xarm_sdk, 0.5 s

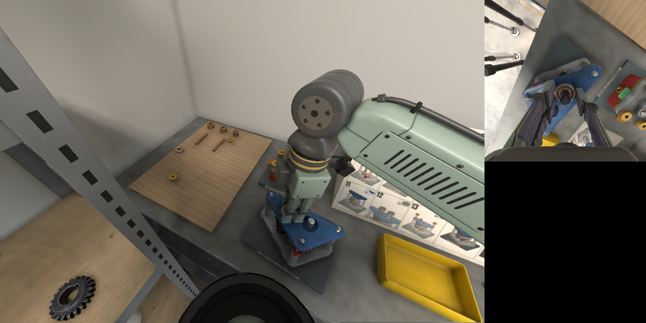R 461 -92 141, 0 0 -100, 100 9 0, 33. Base. Head 3 44. Camera 238 4 492, 72 4 -69, 5 -100 0
arm.set_servo_cartesian([461.0, -91.6, 140.6, 180.0, -0.1, 95.3])
arm.set_gripper_position(233)
base.move(0.0, 0.0, 0.0)
head.move(3.1, 43.9)

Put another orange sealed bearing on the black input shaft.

arm.set_servo_cartesian([461.0, -91.7, 141.1, 179.9, -0.1, 95.3])
arm.set_gripper_position(306)
base.move(-0.2, 0.1, 0.0)
